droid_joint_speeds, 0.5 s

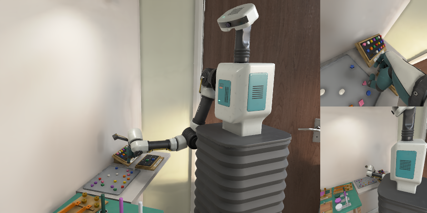R joints 7 11 86 -29 -97 109, 391 -425 868, 15 -9 -98, -35 -94 4, 12, tips 17 28 106, 17 66 108, 6 43 74, -10 40 66, -21 39 59. Torso joints 453. Base. Camera 695 865 1445, -35 -92 -19, -93 36 0

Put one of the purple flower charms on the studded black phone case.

[0.42, -0.07, -0.53, -0.04, 0.01, -0.29, 0.88, 0.000, 0.000, 0.000, 0.000, 0.000, 0.000, 0.000, 0.000, 0.000, 0.000, 0.000, 0.000, 0.000, 0.000, 0.000, 0.000, 0.000, 0.000, 0.000]
